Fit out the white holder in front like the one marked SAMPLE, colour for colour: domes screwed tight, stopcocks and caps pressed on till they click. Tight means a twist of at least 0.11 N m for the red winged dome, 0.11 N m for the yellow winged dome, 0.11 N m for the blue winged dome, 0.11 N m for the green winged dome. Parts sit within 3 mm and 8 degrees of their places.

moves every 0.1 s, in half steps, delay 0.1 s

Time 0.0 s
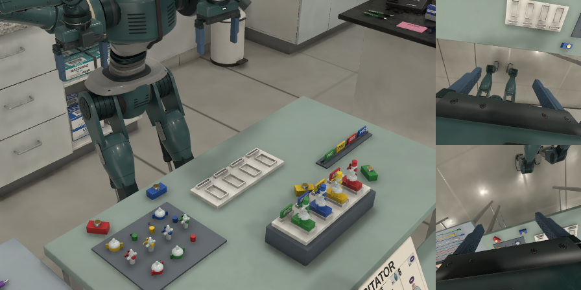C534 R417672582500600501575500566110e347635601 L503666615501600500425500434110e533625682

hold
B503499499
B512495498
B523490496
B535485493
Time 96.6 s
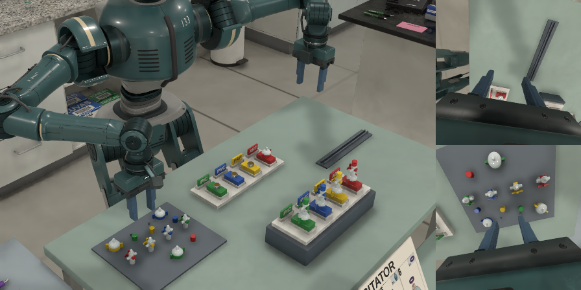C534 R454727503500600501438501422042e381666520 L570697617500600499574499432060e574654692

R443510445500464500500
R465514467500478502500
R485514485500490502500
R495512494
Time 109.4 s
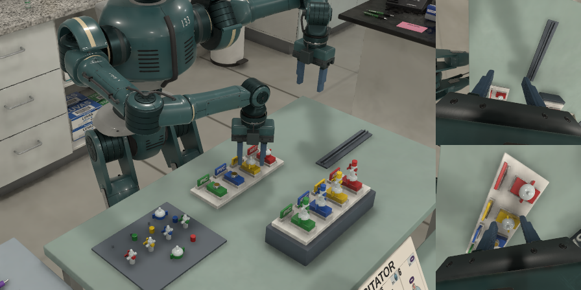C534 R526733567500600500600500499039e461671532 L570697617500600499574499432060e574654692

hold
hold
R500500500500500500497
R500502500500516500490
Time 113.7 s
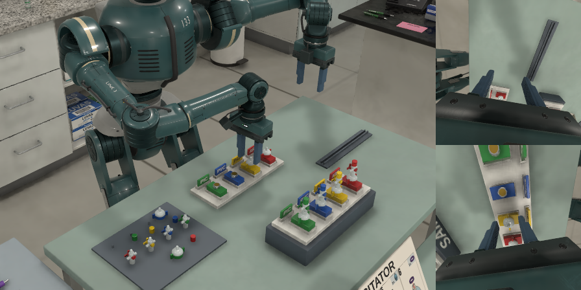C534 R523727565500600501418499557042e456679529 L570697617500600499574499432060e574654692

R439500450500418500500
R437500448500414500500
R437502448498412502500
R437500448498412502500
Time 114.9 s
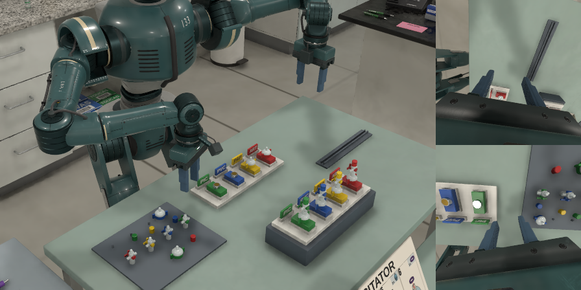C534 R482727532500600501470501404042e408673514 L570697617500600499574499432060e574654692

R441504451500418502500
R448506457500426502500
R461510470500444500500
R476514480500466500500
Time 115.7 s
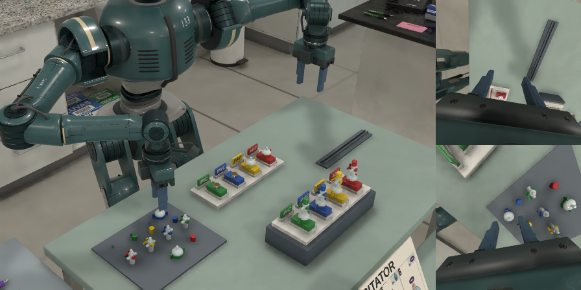C534 R468730521500600501537501407042e394672516 L570697617500600499574499432060e574654692

hold
hold
R500500500500488500500
R500502500500470500500
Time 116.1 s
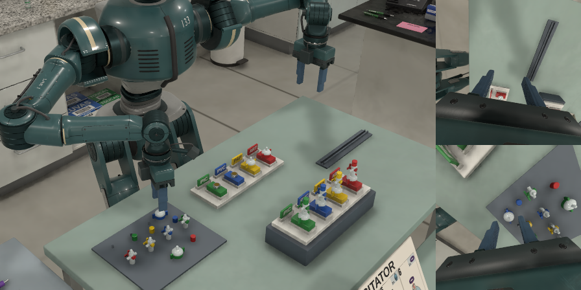C534 R468730521500600501540501408042e394672516 L570697617500600499574499432060e574654692

R500512498500442500500
R500524498500420502500
R500536500500424502500
R500540500500444500486
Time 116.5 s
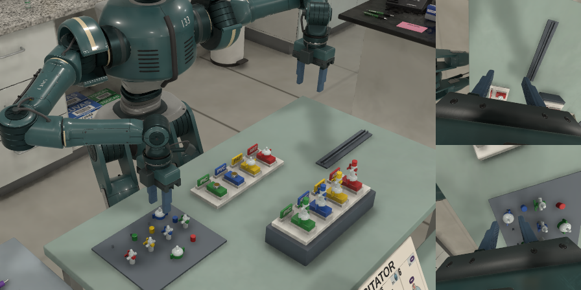C534 R468734521499600501574501433042e394673516 L570697617500600499574499432060e574654692

R500532500500470500500
R500518500500490500484
hold
hold
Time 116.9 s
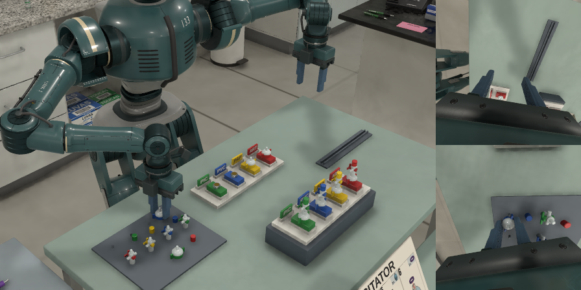C534 R468739521499600501586501449025e394675516 L570697617500600499574499432060e574654692

hold
R502486500500500500490
R504466504
R519442514500496500500
R537432529500490500500
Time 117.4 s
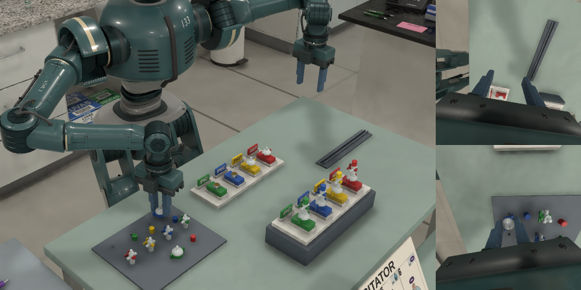C534 R469734521499600501586501449025e396673516 L570697617500600499574499432060e574654692

R561450546500484500500
R580478559500480500500e594492491
R589496566500476500500e602496496
R589498566500476500500
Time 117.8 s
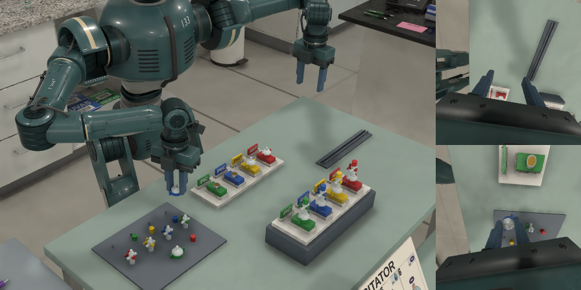C534 R483726531499600501592501460025e414671514 L570697617500600499574499432060e574654692

R589500566502476500500
R589500568502476498500
R587500566500476498500
R580500561500478498500
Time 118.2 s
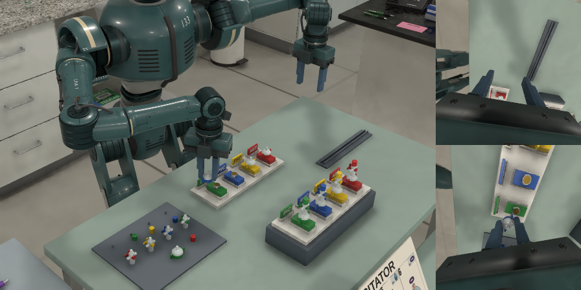C534 R502726546499600501597501477025e436671518 L570697617500600499574499432060e574654692

R563502548500484498500
R543504534500490498500
R524508518500494500500
R509512505
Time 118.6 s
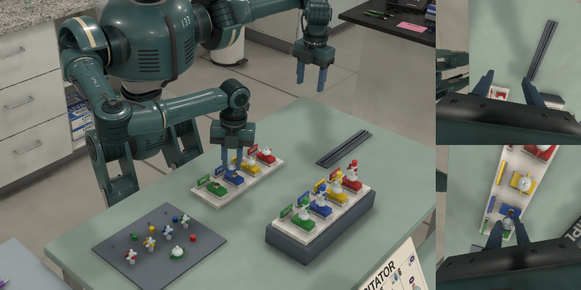C534 R514726555500600501599500488025e447672523 L570697617500600499574499432060e574654692

R502512500
R500508498
R500506500
hold
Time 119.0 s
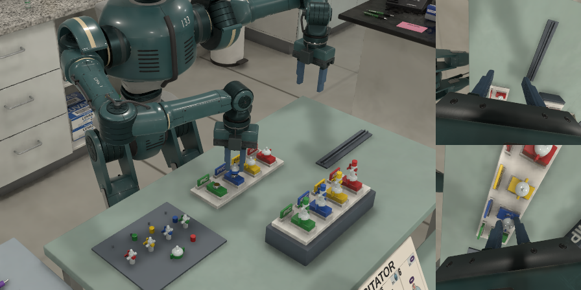C534 R515729555499600501599501489025e447673523 L570697617500600499574499432060e574654692

hold
hold
R498504502
R498510504500500498500
R500514502
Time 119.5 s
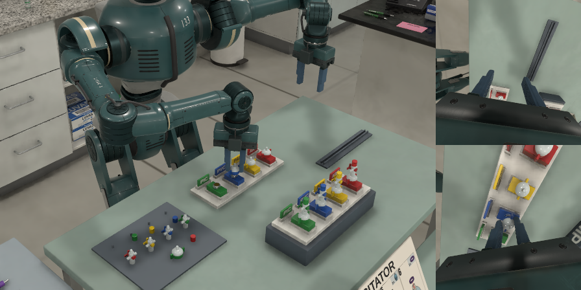C534 R515729555499600501599501489025e447673523 L570697617500600499574499432060e574654692

R500512500
R500510500
R500508500500504500500
R500506500500528500500
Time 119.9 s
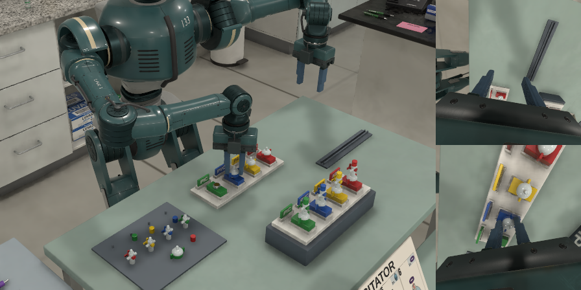C534 R514731555500600501599500489025e447674523 L570697617500600499574499432060e574654692

R500504500500556500500
R500504500500580500500
R500506500500596500500
R500506500502604500500
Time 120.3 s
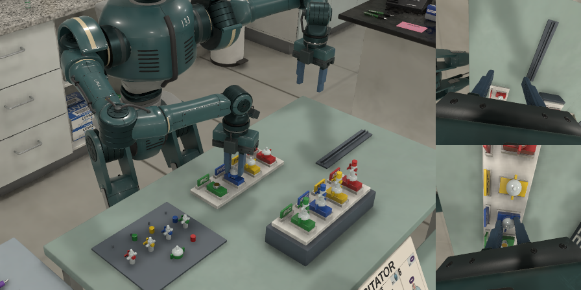C534 R515732555500600501585501447025e447676523 L570697617500600499574499432060e574654692

R500504500502606498500
R500504500500604498500
R500504500500604500500
R500504500500606500500
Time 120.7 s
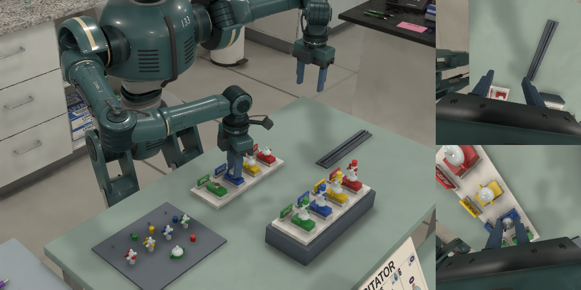C534 R515732555500600501526501403025e447678524 L570697617500600499574499432060e574654692

R500504500500606500500
R498504502500604500500
R498504502502604500500
R500504500502606500500
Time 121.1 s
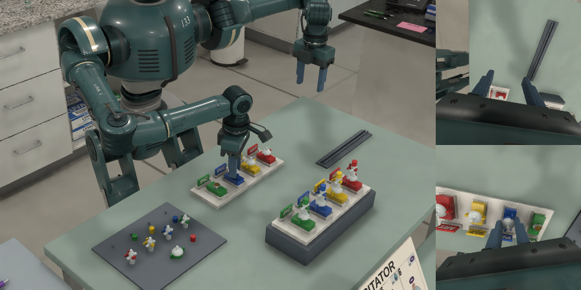C534 R515732555500600501452501412025e447681524 L570697617500600499574499432060e574654692

R500504500500606500500
R500504500500604500500
R500504500502606500500
R500504500502606500500
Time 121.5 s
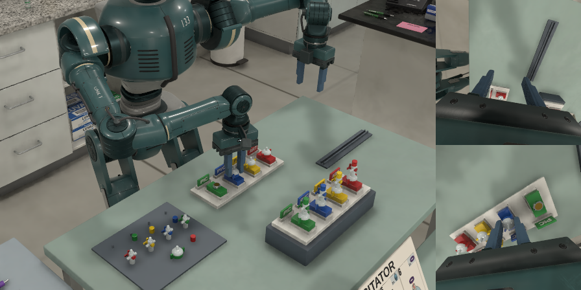C534 R514732555500600501405500470025e447685525 L570697617500600499574499432060e574654692

R500504500500604500500
R500504500500606500500
R500504500500602500500
R502504500500586500500
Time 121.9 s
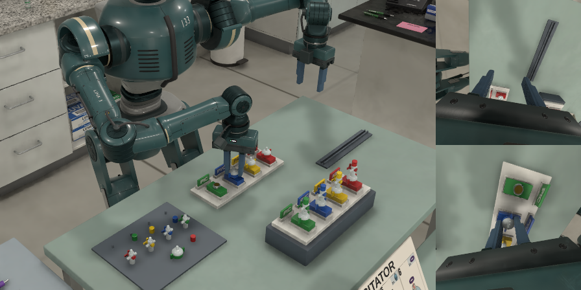C534 R514732555500600501410499544025e447688527 L570697617500600499574499432060e574654692

R502504500500568498500
R502504500500540498500
hold
hold
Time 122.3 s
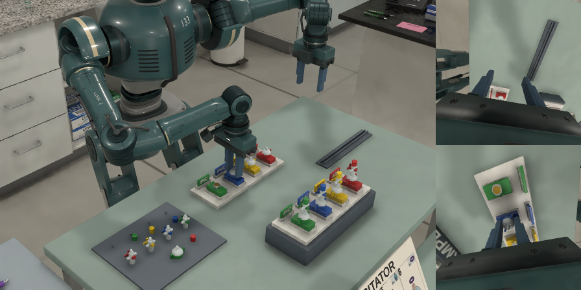C534 R514732555500600501434499575025e447690528 L570697617500600499574499432060e574654692

R500504500500502500523
hold
hold
hold
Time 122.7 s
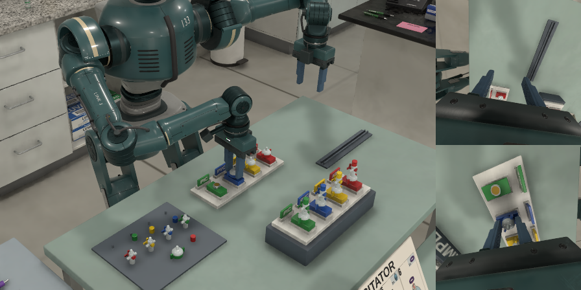C534 R514733555500600501435499576039e447691528 L570697617500600499574499432060e574654692

hold
hold
R500500500500494500500
R500500500500472500500
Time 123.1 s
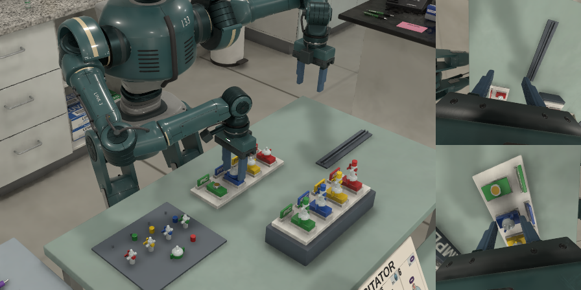C534 R514733555500600501434499575048e447690528 L570697617500600499574499432060e574654692

R500500500500444500500
R500498500500416500500
R502498502500398500500
R500500502500390500500
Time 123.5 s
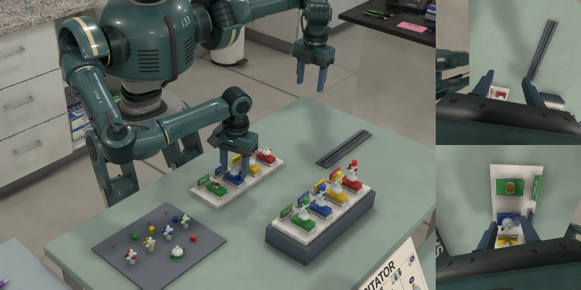C534 R514732555500600501404500529048e447687526 L570697617500600499574499432060e574654692

R500500500500388500500
R500500500500388500500
R500500500500388500500
R500500500500390500500
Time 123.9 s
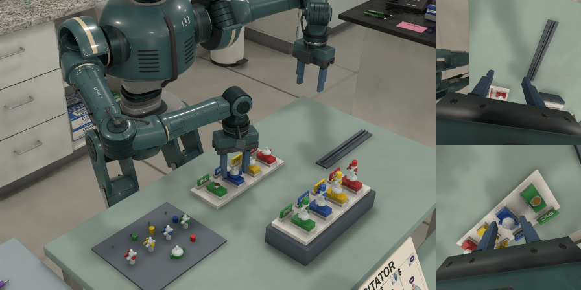C534 R514732555500600501414500450048e447683525 L570697617500600499574499432060e574654692

R500500500500388500500
R500500500500388500500
R500500498500388500500
R500500500500388498500
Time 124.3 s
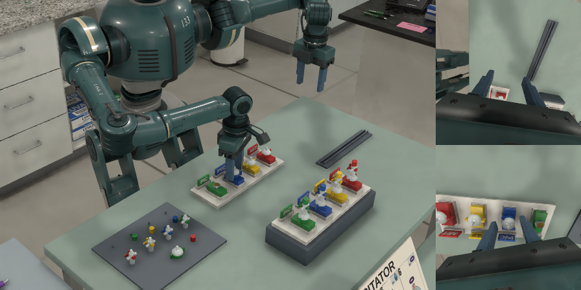C534 R515732555500600501478501402048e447679524 L570697617500600499574499432060e574654692

R500500500500390500500
R500500500500388500500
R500500500500388500500
R500500500498388500500
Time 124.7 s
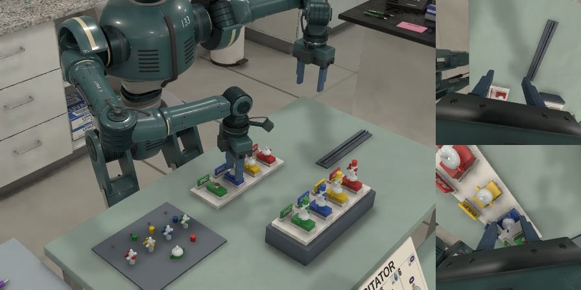C534 R514732555500600501556501417048e447676523 L570697617500600499574499432060e574654692

R500500500500388500500
R500500502500388500500
R500500500500388500500
R500500500500388500500
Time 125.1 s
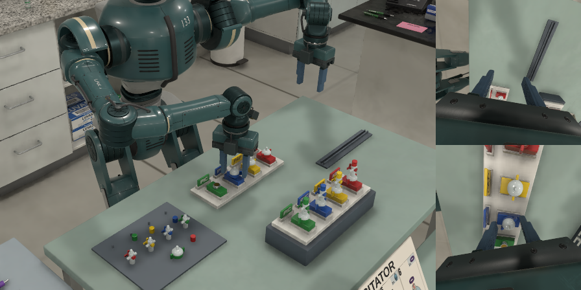C534 R514732555500600501599500484048e447674523 L570697617500600499574499432060e574654692

R500500500500390500500
R500500500500390500500
R500500500500388500500
R500500500498388500500
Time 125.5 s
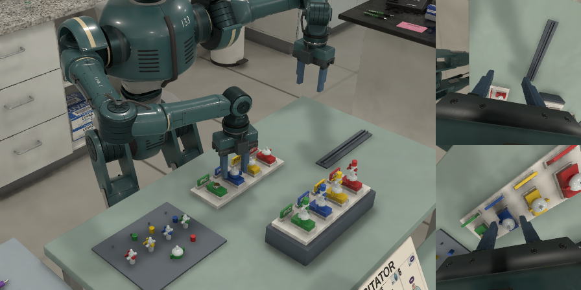C534 R514732555500600501579499561048e447672523 L570697617500600499574499432060e574654692

R500500500498388500500
R500500500500388500500
R500500500500392500500
R500500500500410500500
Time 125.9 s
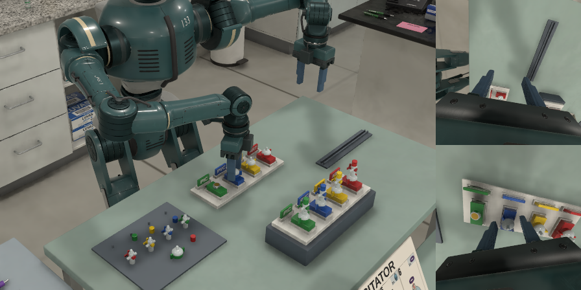C534 R514732555501600501511499599048e447670522 L570697617500600499574499432060e574654692

R500500500498432500476
R500500500498462500500
hold
hold
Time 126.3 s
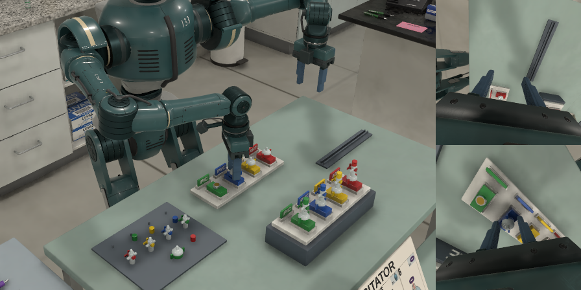C534 R514732555501600501478500598029e448669522 L570697617500600499574499432060e574654692

hold
hold
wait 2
R500502500502528500490
R500502500502558500490
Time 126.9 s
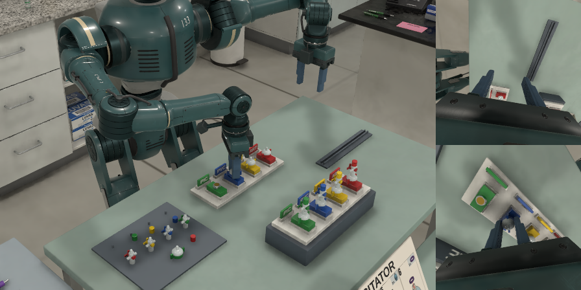C534 R514732555500600501479500598025e448669523 L570697617500600499574499432060e574654692

R500502500500584500500
R500502500500600500500
R500502500502606500500
R500502500502608500500e496518500
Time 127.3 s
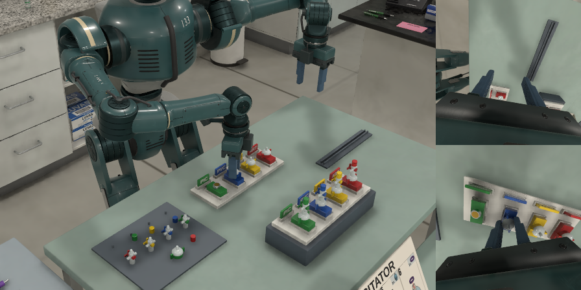C534 R514732555500600501543499590025e448671523 L570697617500600499574499432060e574654692

R500502500502608500500
R500502500500608500500
R500502500500608500500
R500502500500608500500
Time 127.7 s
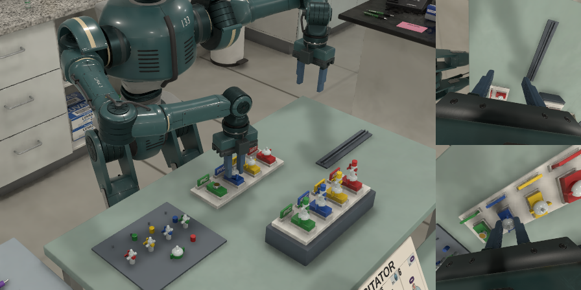C534 R514733555500600501591500542025e447673523 L570697617500600499574499432060e574654692

R500502500502608498500
R502502500502610498500
R502502500500610498500
R502502500500608500500
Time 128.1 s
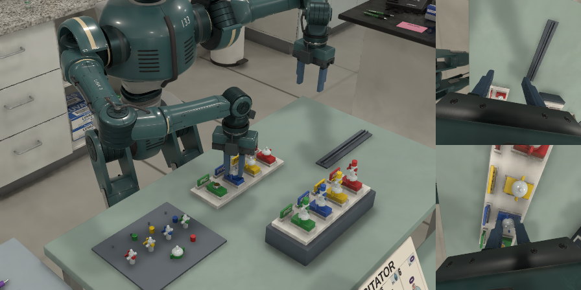C534 R514733555500600501589501455025e447676523 L570697617500600499574499432060e574654692

R500502500500608500500
R500502500500608498500
R500502500500608498500
R500502500500608500500
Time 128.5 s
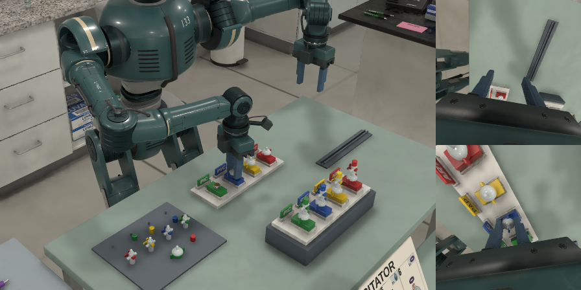C534 R514733555500600501532501405025e447678524 L570697617500600499574499432060e574654692

R500502500500610500500
R500502500500610500500
R500502500500608498500
R500502500500608500500
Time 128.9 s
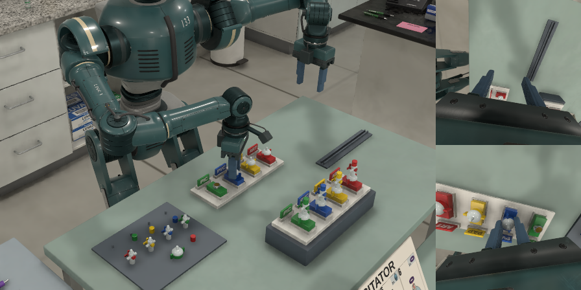C534 R514733555500600501463501407025e447681524 L570697617500600499574499432060e574654692

R500502500502608500500
R500502500500610500500
R500502500500608500500
R500502500500608500500
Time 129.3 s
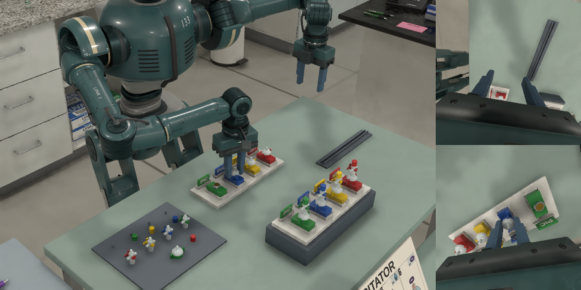C534 R514733555500600501405500470025e446685526 L570697617500600499574499432060e574654692

R500502500500610500500
R500502500500606500500
R500502500502592500500
R500502500502576500500
